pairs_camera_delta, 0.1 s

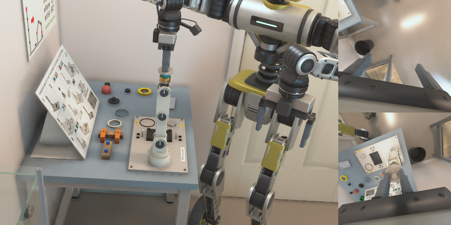R -10 -148 1312, -8 86 51, -10 50 -86, 24. L 290 55 1089, -8 86 51, 83 34 -44, 110. Base. Camera 936, 8 -86 -51

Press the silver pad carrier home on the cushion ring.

R: position x=-1 y=+0 z=+0 rotation rx=+0.0 ry=+0.1 rz=-0.1 grip=-24 | L: position x=+0 y=+0 z=+0 | base forward=+0 left=+0 turn_left=+0.0
